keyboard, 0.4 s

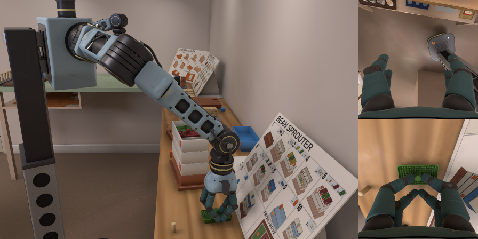R 115 512 697, 0 100 0, 99 0 17, 10, tips 19 -14 131, 19 13 131, -19 7 131, -19 -7 132. L -290 241 1516, 0 100 0, 16 0 -99, 112, tips 19 66 131, 19 -66 131, -19 -66 131, -19 66 131. Base. Camera 543, 0 32 95, 100 -1 0

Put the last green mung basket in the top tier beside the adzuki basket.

R> r21 x10 thumb 0 6 -3 index 0 -9 -4 middle 0 -7 -4 ring 0 7 -4
